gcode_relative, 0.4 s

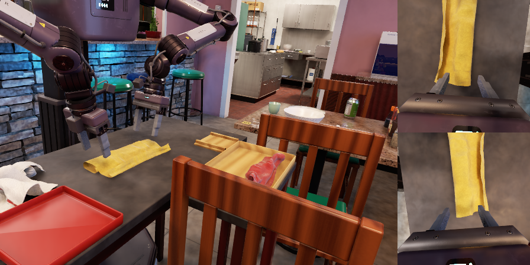R 243 -175 60, 0 26 -96, 100 0 0, 68. L 237 34 59, 0 -26 -97, -100 0 0, 68. Base. Camera 832 -661 379, -46 82 -33, 85 51 8

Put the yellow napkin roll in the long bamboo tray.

T1 G91 G1 X0.5 Y-0.8 Z-4.5
T2 G91 G1 X0.4 Y0.3 Z-4.0
